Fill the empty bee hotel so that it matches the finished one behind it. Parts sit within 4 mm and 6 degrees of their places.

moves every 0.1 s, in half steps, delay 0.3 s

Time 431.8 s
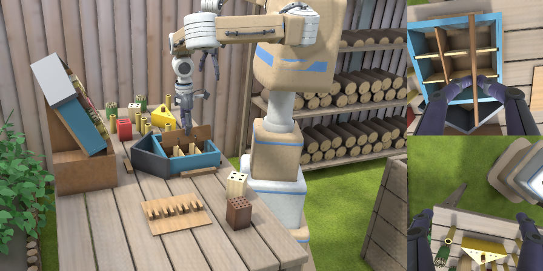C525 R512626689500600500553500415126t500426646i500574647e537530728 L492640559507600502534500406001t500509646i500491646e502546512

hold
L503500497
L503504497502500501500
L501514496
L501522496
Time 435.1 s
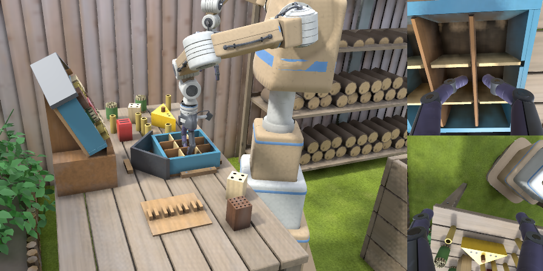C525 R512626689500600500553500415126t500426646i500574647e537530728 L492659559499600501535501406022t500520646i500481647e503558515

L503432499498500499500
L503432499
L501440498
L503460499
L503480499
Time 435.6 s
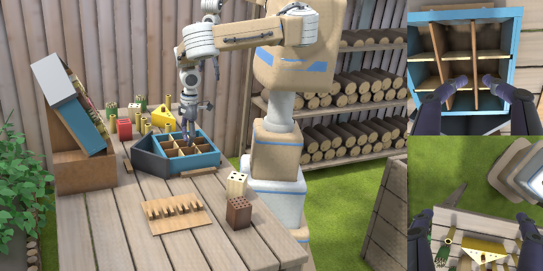C525 R512626689500600500553500415126t500426646i500574647e537530728 L492646559499600500535501406022t500520646i500481647e502549513

hold
L501498498
hold
B500500503
B500502513
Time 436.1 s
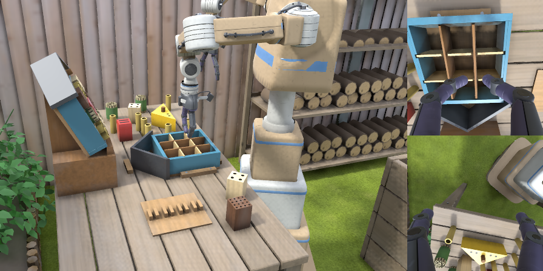C525 R512626689500600500553500415126t500426646i500574647e537530728 L492641559499600500535500406022t500520646i500481647e502546513

B501504527
B501506541
B501507553
B501508563
B501509570
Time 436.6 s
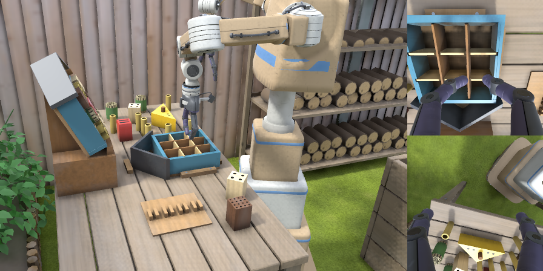C525 R506626682500600500558500419126t500426646i500574647e528530723 L495641551499600500541500409022t500520646i500481647e508546506

B501510575
B501511578
B501510577
B501510572
B501509566
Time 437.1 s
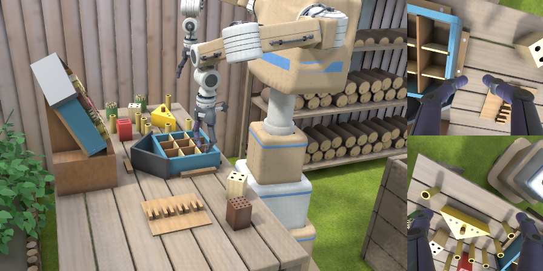C525 R487626656500600500577500436126t500426646i500574647e498530701 L510641526499600500563500423022t500520646i500481647e534546485

B501507556
B501506546
B501505533
B500503518
hold
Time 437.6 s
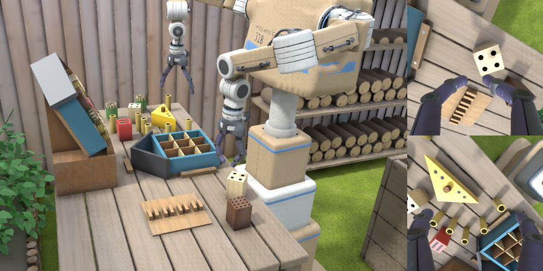C525 R477626629500600500589500455126t500426646i500574647e478530676 L528641508499600500579501438022t500520646i500481647e560546473

hold
hold
hold
hold
hold
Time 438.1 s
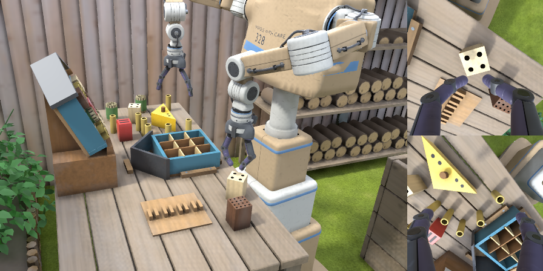C525 R476626625500600500591500458126t500426646i500574647e475530672 L531641505499600500581500441022t500520646i500481647e564546472

hold
hold
R498504525t500512500i500488500 L508470496500506500500
R492512552 L514444490500514500500
R489520579t500510499i500490499 L523440483500524500500e524450479
R487524591t500507499i500490499 L532454475500532500500e528444482
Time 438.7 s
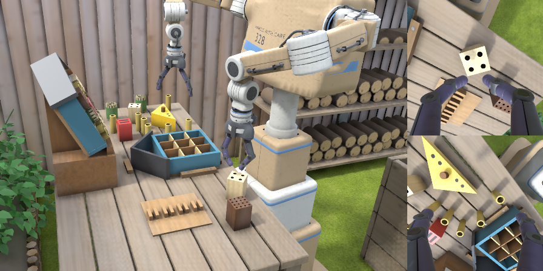C525 R476626625500600500591500458126t500426646i500573647e476531673 L531641505499600500581500441022t500520646i500481647e564545472

R486526599t500506500i500489500e548538585 L535466472500536500500e533458478
R484526598t500506500i500488500 L533474472500536500500
R484528600t500506500i500488500 L536484470501536498500
R484526600t500507500i500488500 L534486470501536498500
R485526597501498503500t500508500i500488500 L534490470498536499500
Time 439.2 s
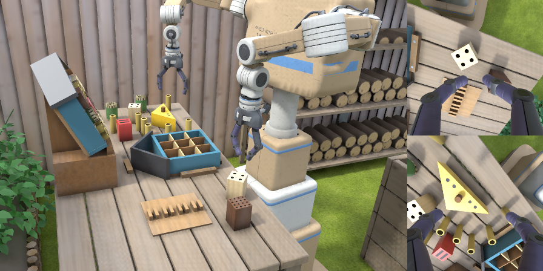C525 R472632647500600500591499458094t500443646i500553647e487539695 L537629500498600500563501422022t500520646i500481647e573534466

R484528598t500508500i500495500 L536492470498538499500
R486532595t500508500i500495500 L536494470500538500500
R487534585t500508500i500496500 L533496472500536500500
R490538564t500509500 L533498472500536500500
R493536544t500504500i500492499 L533498472500538500500
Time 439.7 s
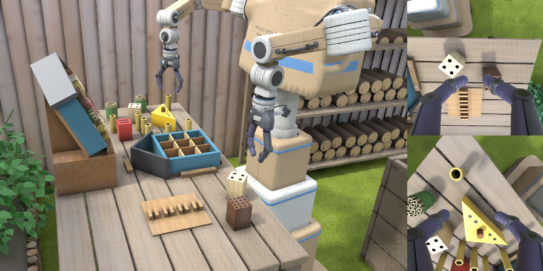C525 R468641673500600500591500458068t500454646i500539647e501545708 L546626492499600500534500406022t500520646i500481647e583532460

R498522523t500514498i500477495 L533498472500536500500
Rt500502500i500501500 L534500470500536500500e540494489
L535500472500536500500
R503496499500500500500t500495501 L532498475498532499500
L521498484498522499500
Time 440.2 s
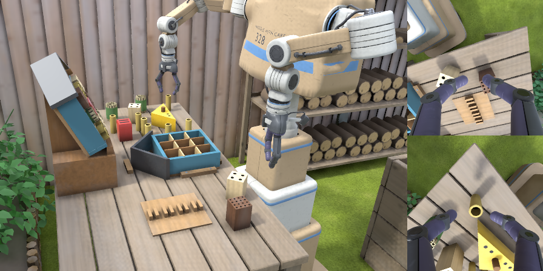C525 R465649686500600500591500459038t500469645i500523644e503547709 L554626485499600500501500400022t500520646i500481647e594532456

L509498493
hold
hold
hold
hold
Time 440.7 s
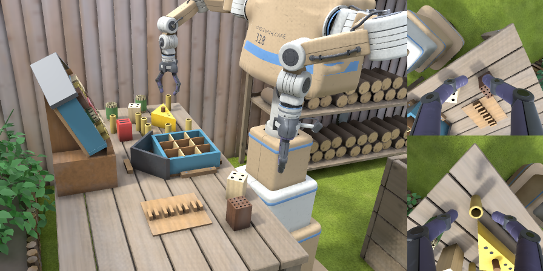C525 R465649686500600500591500459053t500465646i500534646e503547709 L559626481499600500482500402022t500520646i500481647e599532455

R503496497 L503498499
L503498497
R503496497
hold
hold
hold
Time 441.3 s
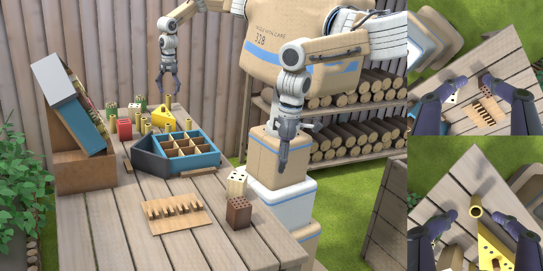C525 R465649686500600500591500458053t500465646i500535646e503547709 L559626480499600500482500402022t500520646i500481647e599532455

R504518501t500512500i500488500
R504536499
R503530499t500512500i500488500
Rt500512500i500488500
Rt500503499i500497499
Rt500506498i500491497
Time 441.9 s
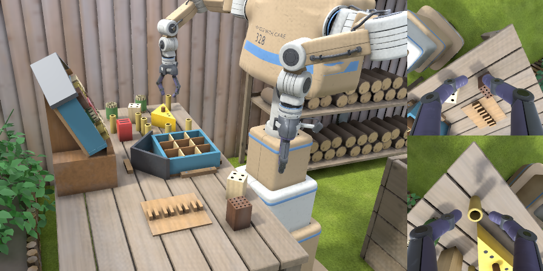C525 R466654686500600500591500459033t500475646i500525646e500547706 L559626480499600500482500402022t500520646i500481647e599532455

Rt500509496i500486495
R503490499t500511496i500485495
R504462495i500485495
R507432487
R513412469
